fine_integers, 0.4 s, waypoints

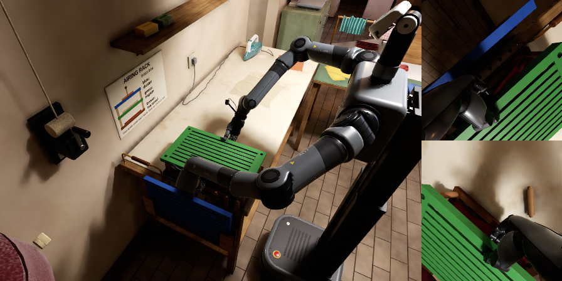R 569 52 965, 1 98 -20, 13 -20 -97, 17, tips 17 29 123, 25 64 124, 6 61 125, -14 60 121. L 564 293 967, 5 -97 -25, -11 -26 96, 17, tips 17 -31 123, 25 -66 124, 6 -63 125, -14 -62 121. Base. Camera 169 935 1885, 35 -64 -69, -88 -48 0
56861,5167,96480,-17752,-1060,-1046,1664,1677,2940,12331,2502,6358,12441,560,6149,12469,-1371,5963,12062,56444,29272,96725,18282,-656,1266,1711,1651,-3091,12283,2522,-6565,12415,560,-6338,12481,-1389,-6175,12112,0,0,0

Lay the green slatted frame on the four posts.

56833,5153,96246,-17737,-996,-1089,192,1863,5639,11345,2401,4845,11934,560,5294,12150,-1370,5358,11804,56433,29264,96453,18326,-600,1184,238,1904,-5429,11462,2435,-5293,11995,560,-5483,12111,-1390,-5586,11905,2,1,12
